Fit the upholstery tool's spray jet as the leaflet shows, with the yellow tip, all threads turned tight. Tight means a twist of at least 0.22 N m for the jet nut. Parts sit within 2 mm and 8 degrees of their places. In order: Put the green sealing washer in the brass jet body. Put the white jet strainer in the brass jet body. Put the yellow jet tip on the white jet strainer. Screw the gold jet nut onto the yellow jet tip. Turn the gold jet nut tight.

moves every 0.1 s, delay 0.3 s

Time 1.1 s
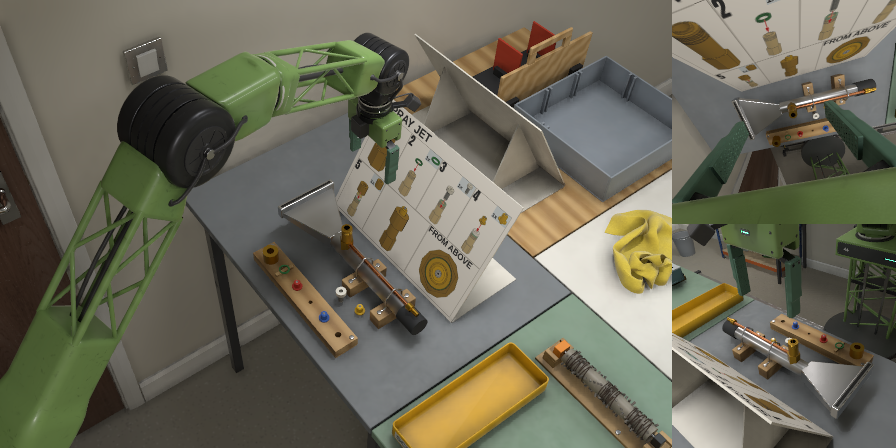C548 R520783542500600500557500418104e446684460

hold
B500504500
B500516500
B500531500
B500543500
B500549500
B500550499
B500545499
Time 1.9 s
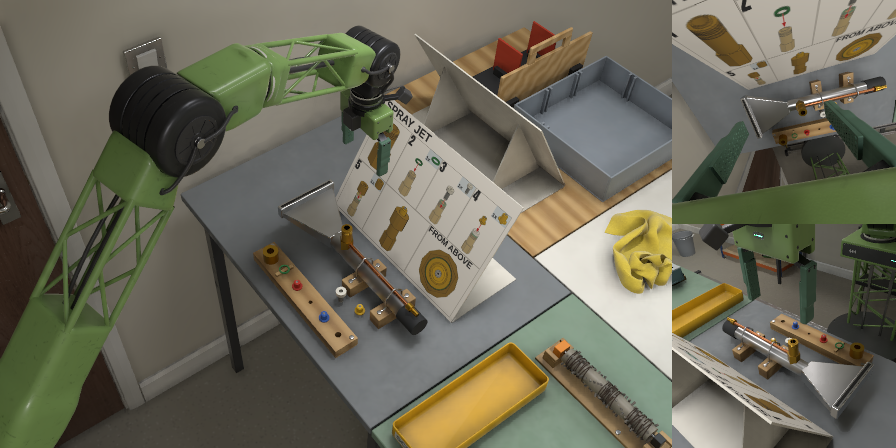C548 R515783549500600500557500418104e442684466

B500536500
B500523500
hold
hold
hold
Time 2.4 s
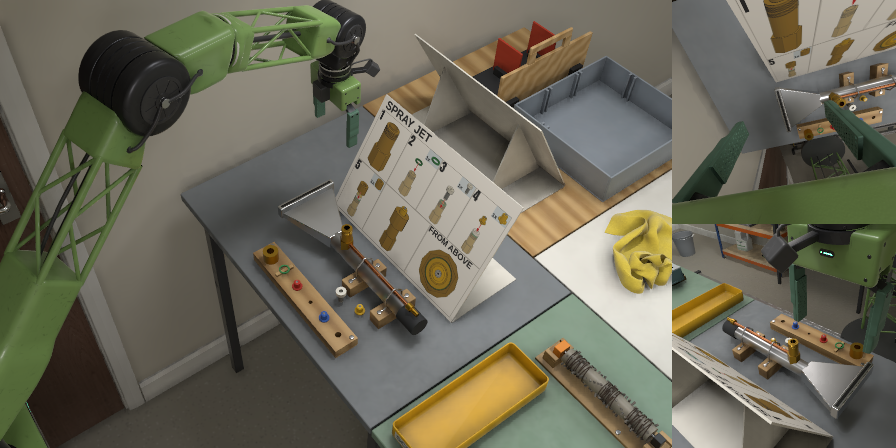C548 R501783569500600500557500418104e428684486

hold
hold
hold
R495504492
R488509484
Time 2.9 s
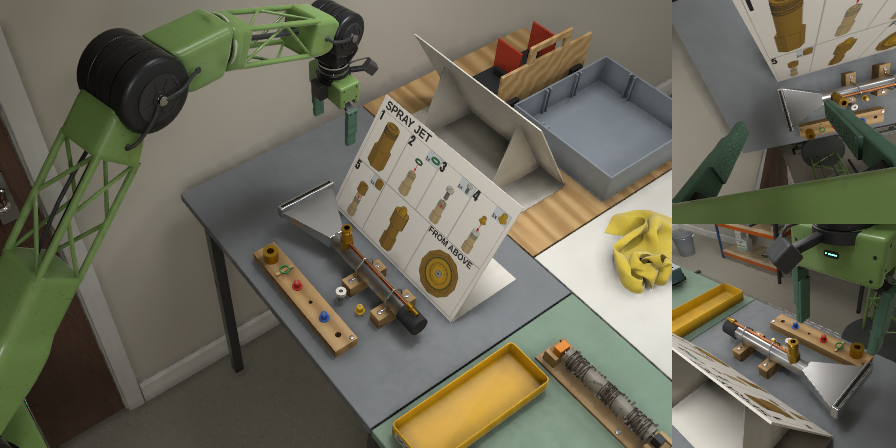C548 R501783569500600500557500418104e427684488

R482512476
R478516470
R475518464
R473520462
R472521461
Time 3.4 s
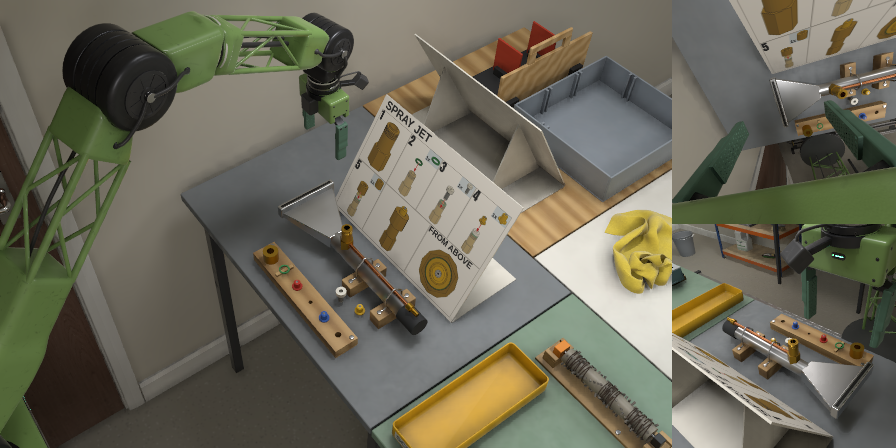C548 R495788561500600500557500418104e424679484

R472520462
R474518464
R478516468
R483512475
R488509482
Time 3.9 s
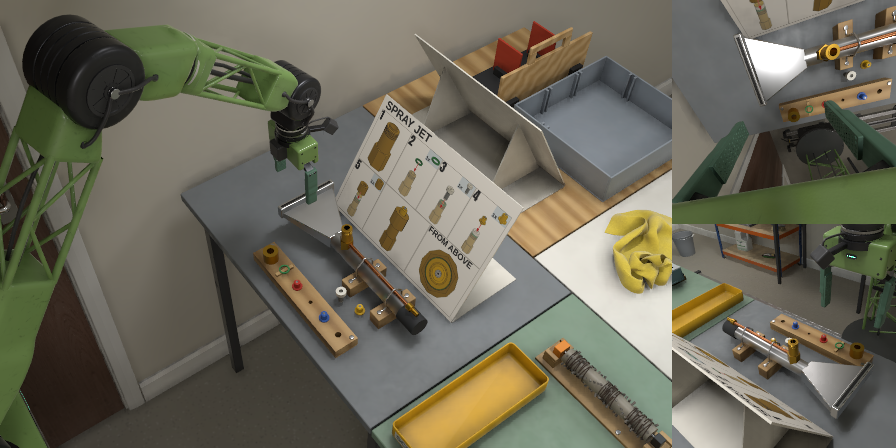C548 R479799540500600500557500418104e415668473

R494506491
hold
hold
hold
R500508497500500500460
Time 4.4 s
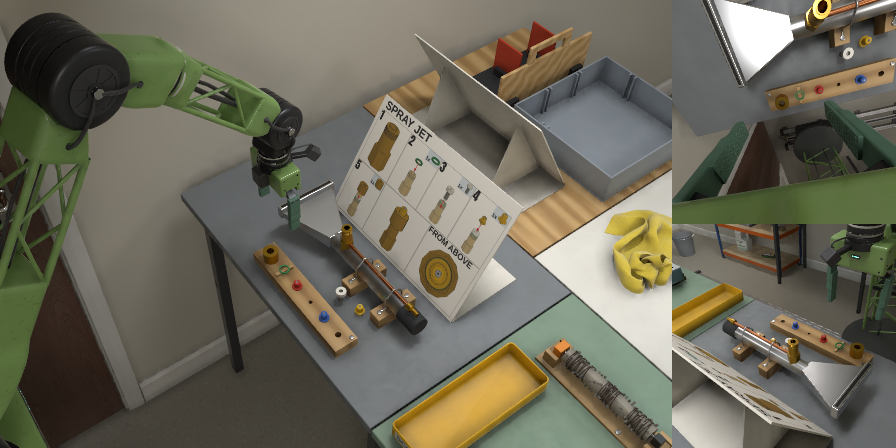C548 R472804530500600500557500418104e412664468

R500518495500500500460
R501527493500501500460
R501534490500501500460
R502540488500500500460
R502542487500500500462
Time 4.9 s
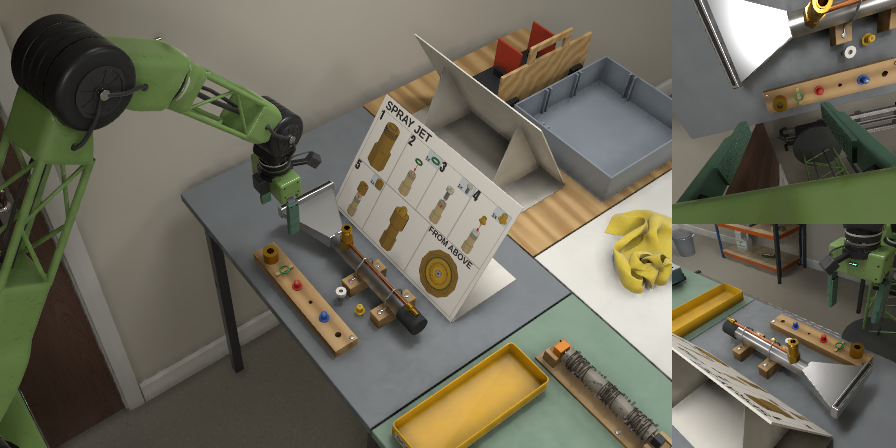C548 R472810529500600500557500418088e414665469

R501539488
R501533490
R501525492
R501517494
R500508497
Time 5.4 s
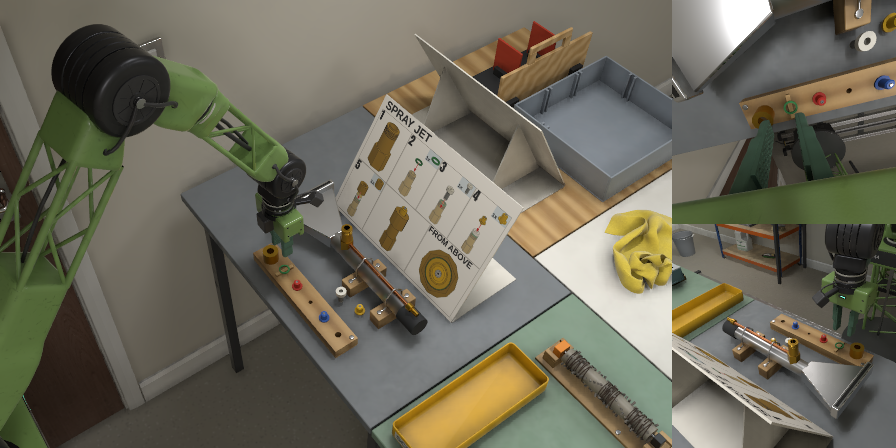C548 R473831522500600500556500417029e423673475

R500502500
hold
hold
R500505500
R500510499
R500512499
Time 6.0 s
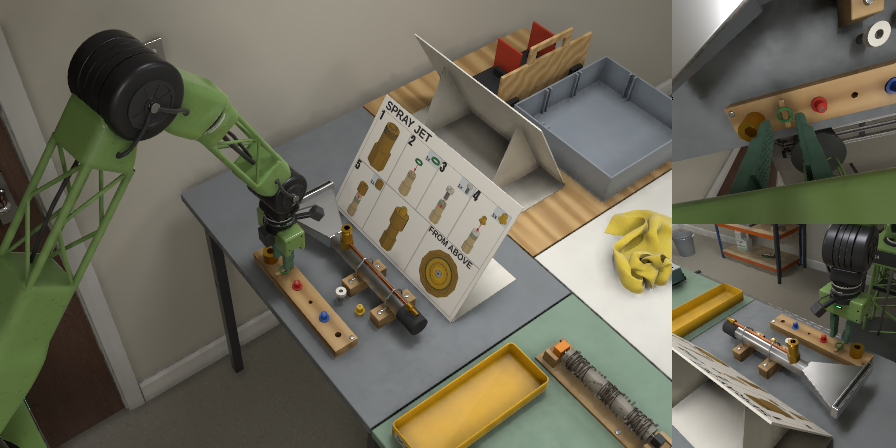C548 R473837520500600500556500417029e427677477

R499510500
R500509500
R500508500
R500505500
R500503500
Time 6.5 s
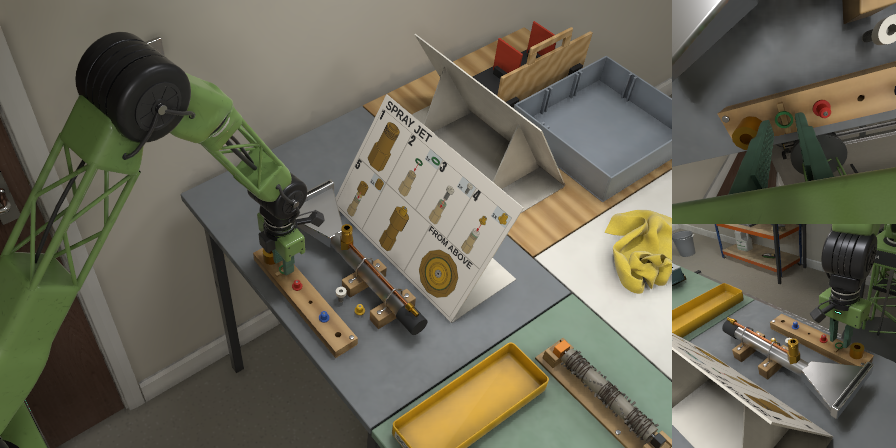C548 R473842520500600500556500417029e429680479

R500502500
hold
R500500500500500500491
hold
hold
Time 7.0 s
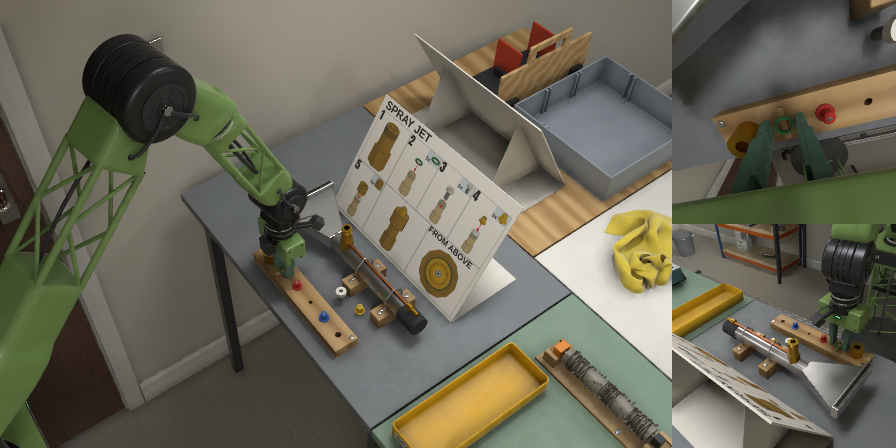C548 R473845520500600500556500417029e431682480

hold
hold
hold
R500493500
R500484500
R501475500
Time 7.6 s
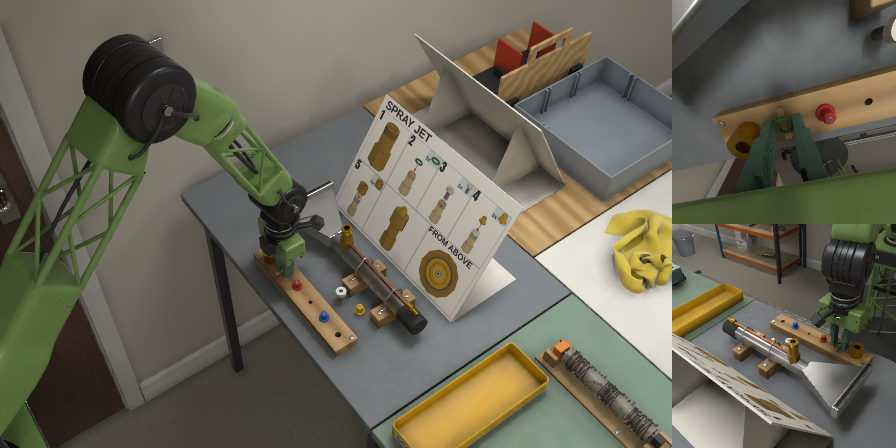C548 R473845520500600500556500417023e431682480

R505471502
R515468505
R526467508
R533470510
R536473511
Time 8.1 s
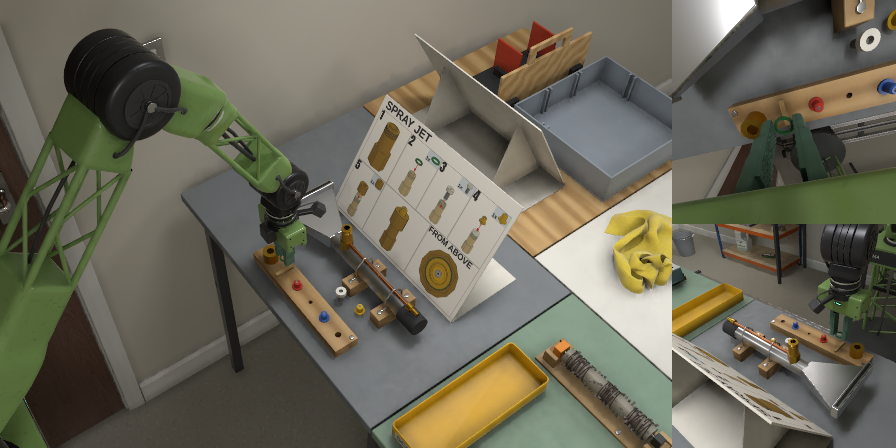C548 R475833521500600500556500417023e427676476

R538477512
R538482512
R535490511
R530497509
R522500507
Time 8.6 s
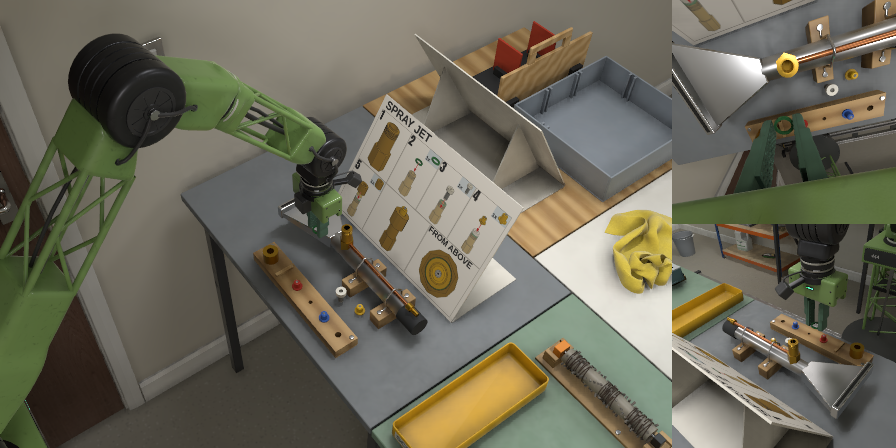C548 R494817526500600500556500417023e429675471

R515501504
R508502502
hold
hold
hold
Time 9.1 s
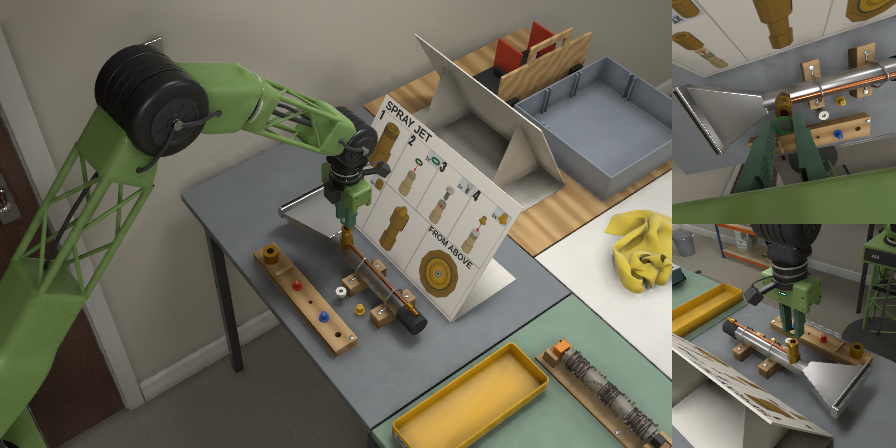C548 R507816530500600500556500417023e436681473

R500505500
R499510500
R499512501
R500511501
R500508500
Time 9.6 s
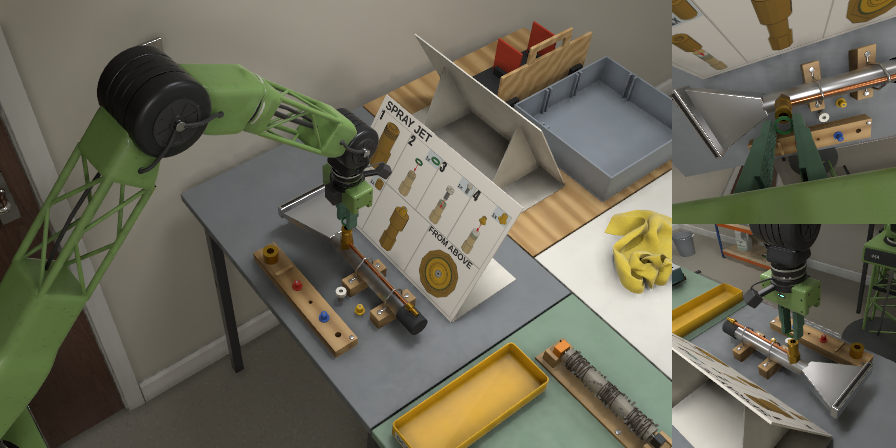C548 R507818530500600500556500417023e437682473

R500505500
R500502500
R500502500
hold
hold
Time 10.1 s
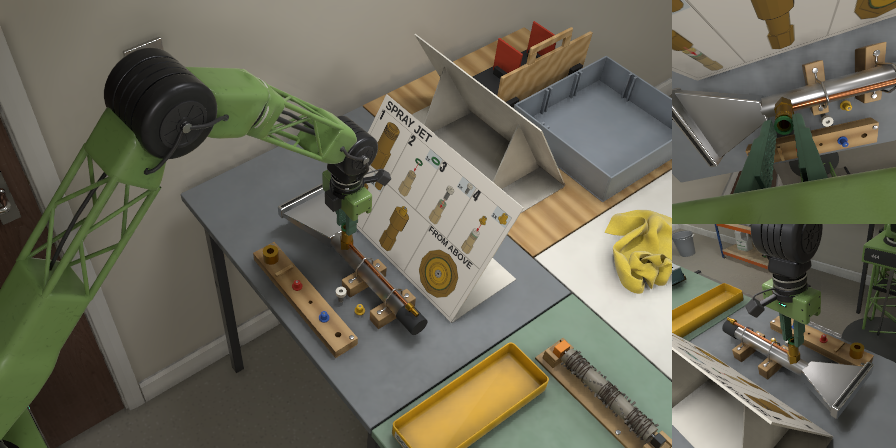C548 R507822530500600500556500417023e439684475

hold
R500500500500500500510
R500500500500500500509
hold
hold
hold
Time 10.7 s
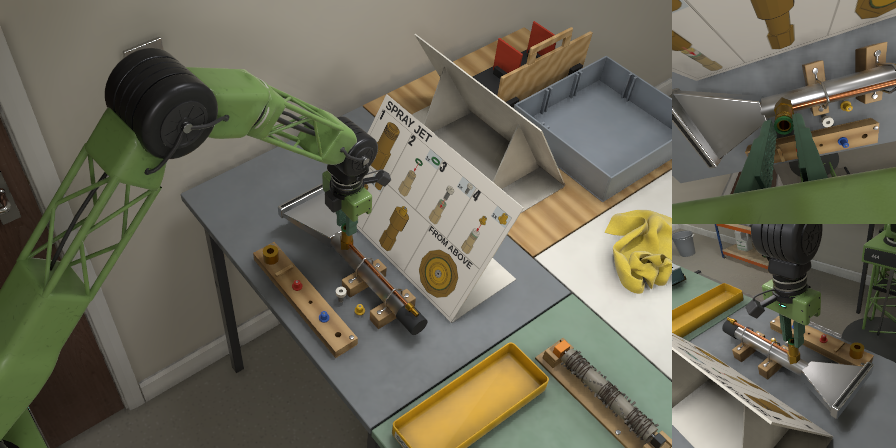C548 R507822530500600500556500417025e439684475

hold
R500490499500500500504
R499481495
R497483479
R496494464
R495510458
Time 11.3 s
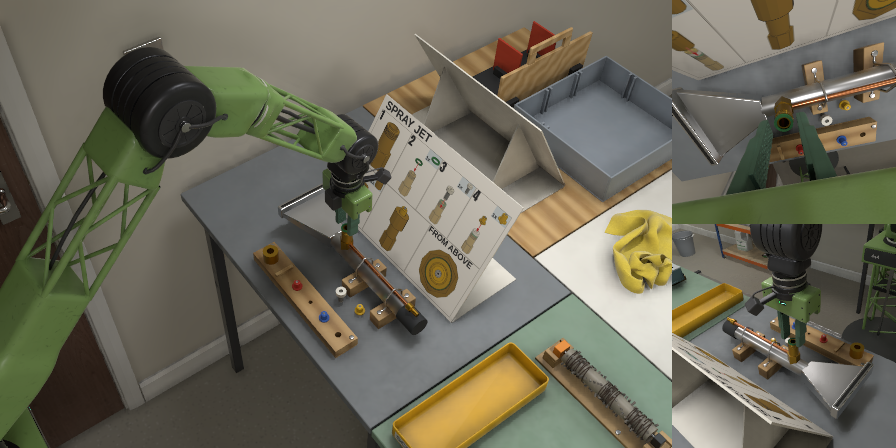C548 R507819530500600500556500417032e438683474

R495526460
R497535468
R497534477
R498529487
R499521493
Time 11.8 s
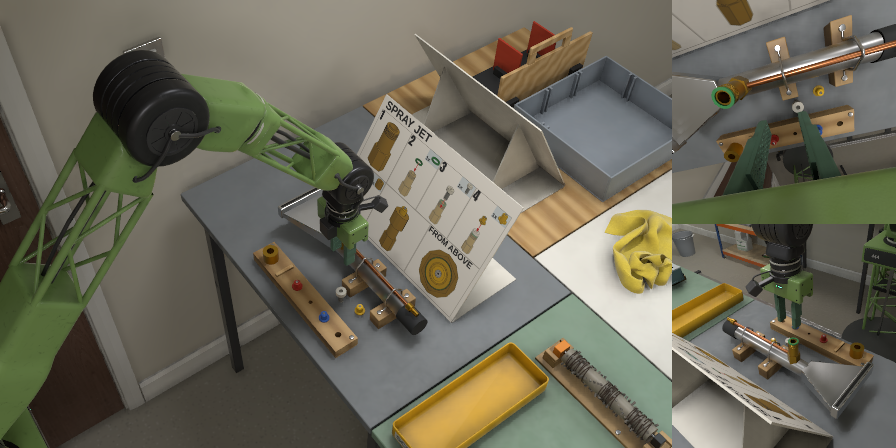C548 R504824511500600500556500417036e438677464

R499511497
R500503499
hold
hold
hold
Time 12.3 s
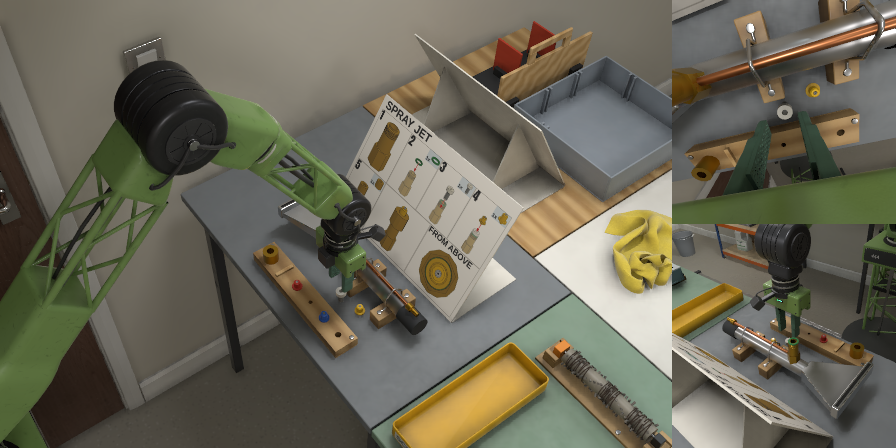C548 R503836505500600500556500417036e444682465

R500506500
R500513499
R501516499
R500514500
R500511500
R500509500
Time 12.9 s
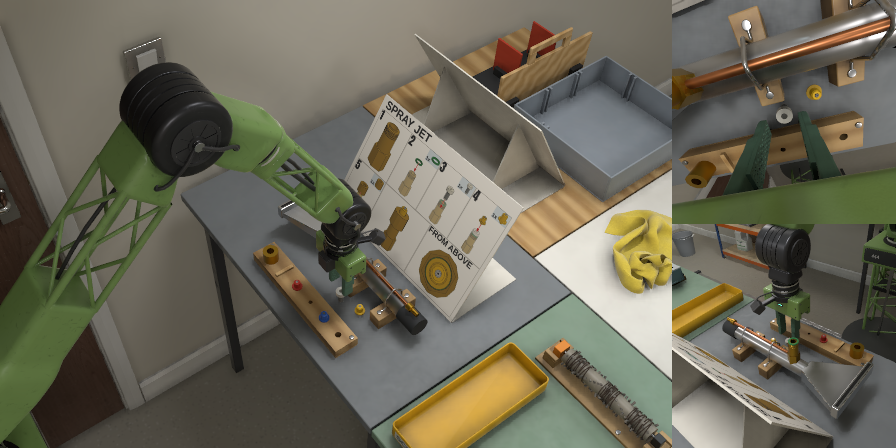C548 R503840505500600500556500417036e445684466

R500508500
R500506500
hold
hold
R500500500500499500482
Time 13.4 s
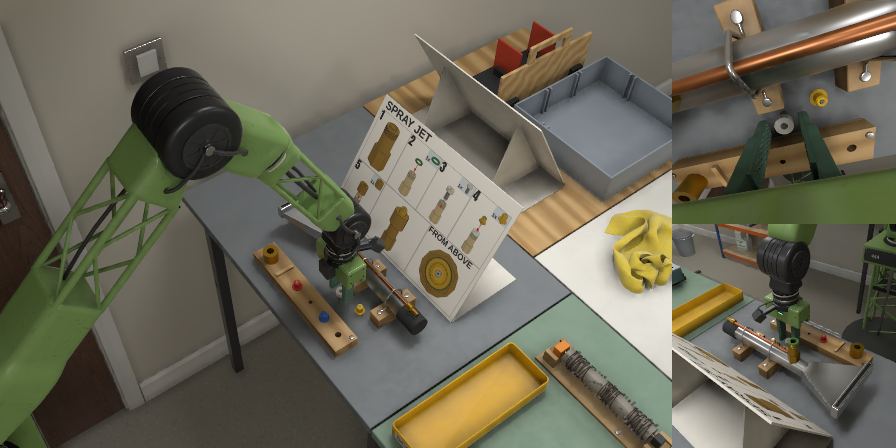C548 R504845505500600500556500417036e448687468

hold
hold
hold
hold
hold
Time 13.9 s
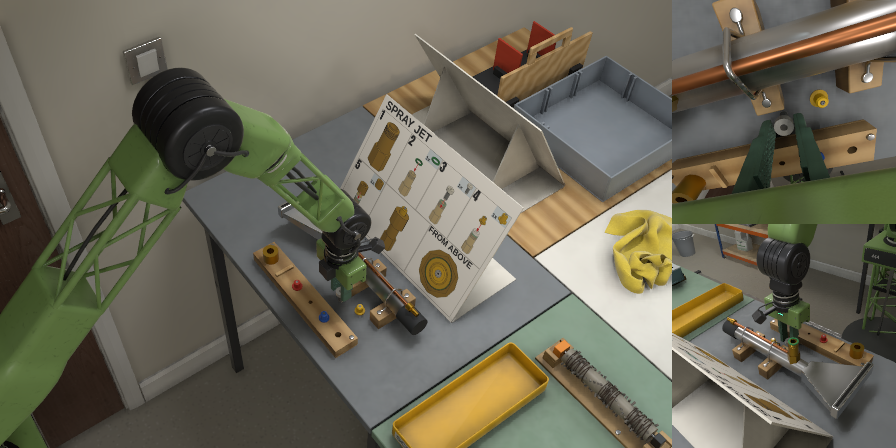C548 R504846505500600500557500418022e448688468

R500500500500500500495
hold
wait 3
R500493500
R500484500
R499475500
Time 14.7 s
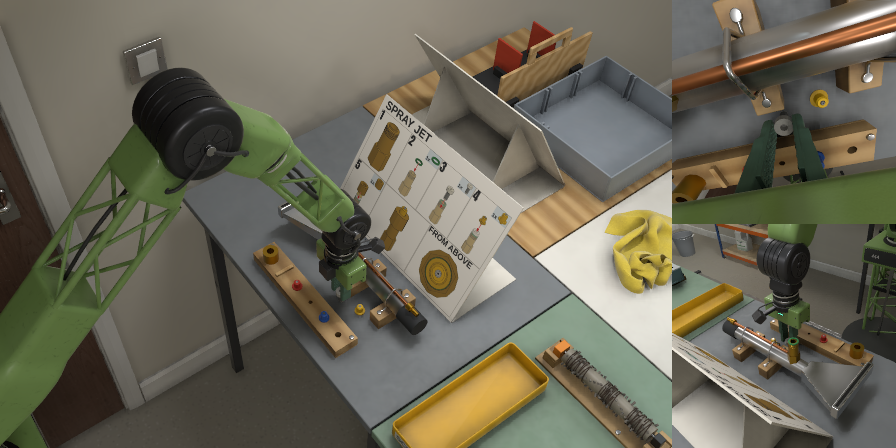C548 R504846505500600500557500418021e448688468

R500469501
R501462503
R501458507
R501458516
R503462525
